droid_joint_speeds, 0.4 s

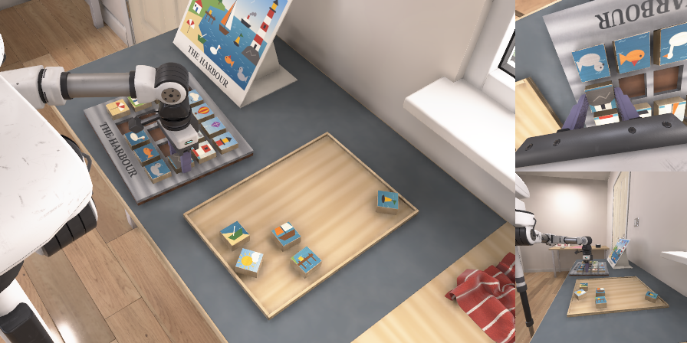R joints -88 85 94 129 97 90 152, 581 144 36, -1 0 -100, 23 97 0, 48. Torso joints 582. Base. Camera 100 -552 982, 47 44 -76, 71 -71 3

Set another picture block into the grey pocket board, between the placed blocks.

[0.00, -0.01, -0.07, 0.01, -0.04, 0.06, 0.00, 0.56, 0.009, 0.000, 0.000, 0.000]
